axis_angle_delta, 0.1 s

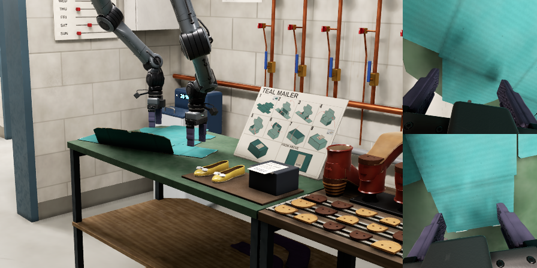R 269 -183 851, 0 0 -100, 96 28 0, 82. L 420 248 835, -4 -3 -100, -84 -54 5, 94. Base. Camera -1323 -1802 1405, 69 69 -23, 71 -71 1

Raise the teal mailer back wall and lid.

right position: 0.2 -1.0 -2.8; rotation: -0.15 -0.99 -0.03 0.2
left position: 0.4 0.3 -0.7; rotation: 0.70 0.01 0.72 1.0
base: 0.0 0.0 0.0
